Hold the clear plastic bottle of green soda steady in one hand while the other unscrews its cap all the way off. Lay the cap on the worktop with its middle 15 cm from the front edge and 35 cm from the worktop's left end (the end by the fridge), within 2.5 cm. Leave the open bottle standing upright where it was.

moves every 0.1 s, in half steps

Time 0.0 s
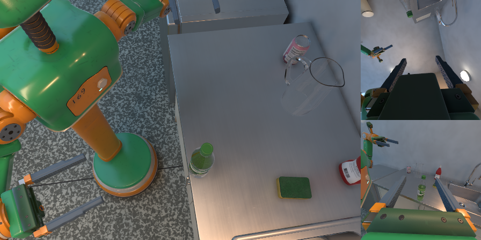C567 R459624273587507548548497413080e389663264 L509607358517508402596476515080e484651417

R498500501 L498500501
R508510504500500503500 L499504498506500495500
R523524509499500506500 L499508493513500487500
R541542516500500510500 L500514487524500478500
R556556521499500514500 L502522483532502469500
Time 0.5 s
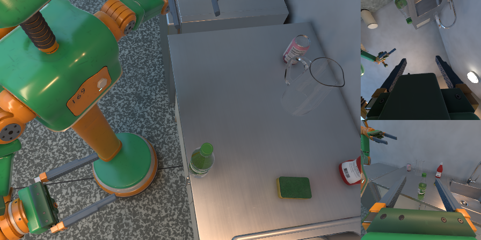C567 R465630275587512548549500413080e390664265 L509609356518517403593464511080e486649417

R567568525497502518500 L505526481538504464500
R574574528494504521500 L505528481539508463500
R572574529492506522500 L505530481539510463500
R572574529492508522500 L503532482538512461500
R570572528491510520500e547506495 L503532482537516463500
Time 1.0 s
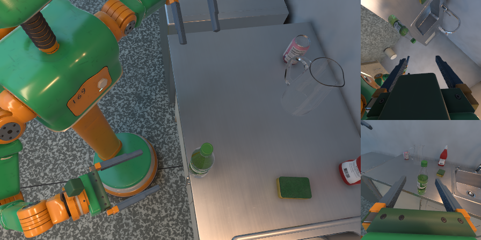C567 R485649283585530544545504411080e396664264 L511617351521543412575435486080e490640419

R570572528488510520500e558510502 L503532482535520464500
R570572528485510520500e565512507 L505534483535522467500
R567568528487512519500 L505534483533522468500
R556558524489510514500 L503528487527520473500
R541544518492508509500 L500520490519516479500
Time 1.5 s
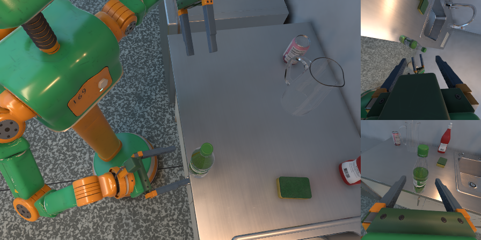C567 R503666290581547534538501407080e411667266 L513626347520561423549426454080e492632419

R522528511495504504500 L498512494511510488500
R507512505
hold
hold
L497500500
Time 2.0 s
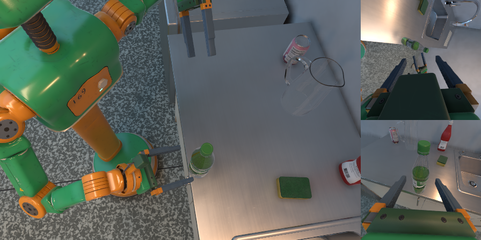C567 R505669291581548532537500407080e414668268 L513627346520563425545426450080e493631418

hold
hold
R496500498
L494500499
hold
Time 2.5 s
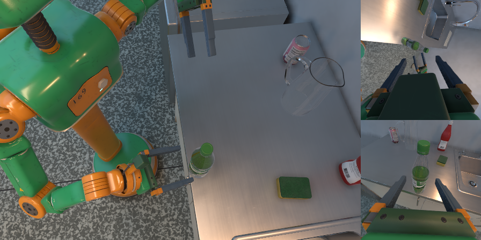C567 R505669291581548532536500407080e414668268 L513627346519563425545426450080e493631418

hold
hold
R505516503498500501500
R516534507498500504500
R529552513498500504500
